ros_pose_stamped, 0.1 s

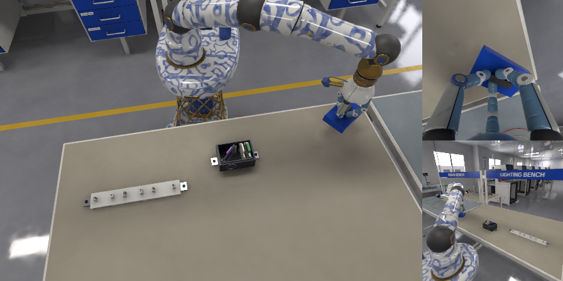R 344 556 953, -1 1 -100, -73 68 1, 12, tips 0 -13 146, 13 7 146, -14 8 146. Base. Camera 898 199 1663, -51 -7 -86, -8 100 -4
pose: {position: {x: 0.3439, y: 0.5560, z: 0.9528}, orientation: {x: -0.397, y: 0.918, z: 0.008, w: 0.000}}
gripper: {position: 0.0123}
thumb: {thumb_x: 0.0000, thumb_y: -0.0125, thumb_z: 0.1457}
index: {index_x: 0.0125, index_y: 0.0070, index_z: 0.1458}
middle: {middle_x: -0.0135, middle_y: 0.0077, middle_z: 0.1461}
base: {forward: 0.0000, left: 0.0000, turn_left: 0.000}

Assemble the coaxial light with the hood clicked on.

pose: {position: {x: 0.3636, y: 0.5067, z: 0.9644}, orientation: {x: -0.359, y: 0.933, z: 0.007, w: 0.000}}
gripper: {position: 0.0136}
thumb: {thumb_x: 0.0000, thumb_y: 0.0100, thumb_z: 0.1323}
index: {index_x: -0.0159, index_y: -0.0090, index_z: 0.1244}
middle: {middle_x: 0.0155, middle_y: -0.0093, middle_z: 0.1241}
